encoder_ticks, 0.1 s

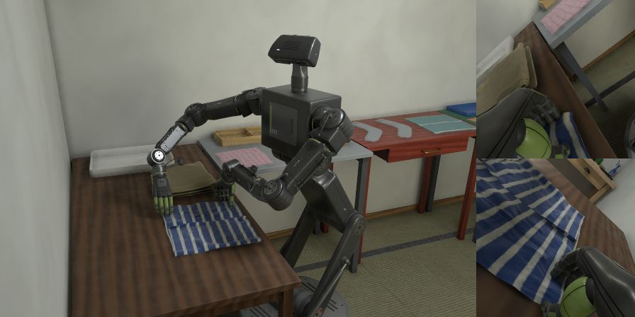R joints 61 58 -88 78 119 -47 -75, 473 -289 14, 1 1 -100, 27 96 1, 39, tips 15 20 124, 21 74 125, 4 74 125, -13 75 122, -28 77 109. L joints 49 -2 -92 93 56 -55 -12, 222 -205 15, -1 0 -100, 27 96 0, 41, tips 14 -18 124, 21 -75 125, 4 -74 125, -13 -75 122, -27 -77 109. Torso joints 446. Base. Camera 1174 1239 899, -53 -76 -37, -82 58 -1
2746,2703,1048,2936,3400,1509,1197,39,15,20,124,21,74,125,4,74,125,-13,75,122,-28,77,109,2600,2023,999,3104,2689,1420,1907,41,14,-18,124,21,-75,125,4,-74,125,-13,-75,122,-27,-77,109,446,0,0,2048

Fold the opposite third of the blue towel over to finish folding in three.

2744,2701,1047,2933,3400,1510,1196,38,15,23,124,21,73,125,4,74,126,-13,69,122,-28,71,109,2598,2025,998,3101,2690,1423,1903,39,15,-21,124,21,-73,125,4,-73,125,-13,-69,122,-27,-71,109,446,0,0,2048
